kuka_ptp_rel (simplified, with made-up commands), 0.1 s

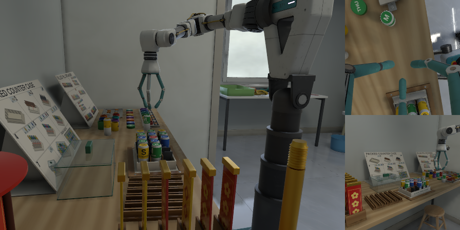R joints 100 75 -116 128 81 -74 -79, 435 -355 145, -1 2 -100, -66 75 2, 36, tips 0 -25 199, 21 13 199, -21 12 199. Torso joints 404. Base. Camera 618 742 349, -25 -95 -21, -97 25 2

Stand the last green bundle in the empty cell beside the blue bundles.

PTP_REL {A1 -0.31, A2 1.69, A3 0.50, A4 -1.90, A5 0.36, A6 -0.07, A7 -3.56}
GRIP(36.5)
